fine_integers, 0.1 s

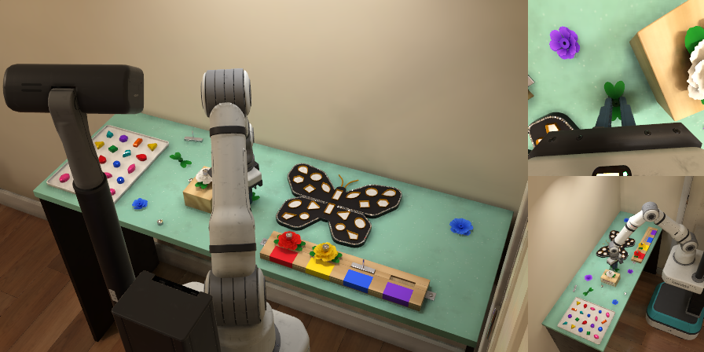R 527 236 18, 1 0 -100, 42 91 0, 14. Base. Camera -612 -449 1267, 66 36 -66, 44 -90 -5
52688,23623,1842,6777,30606,-41,1357,0,0,0

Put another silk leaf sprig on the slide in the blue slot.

52244,21971,4816,7710,30388,-46,682,-16,0,0
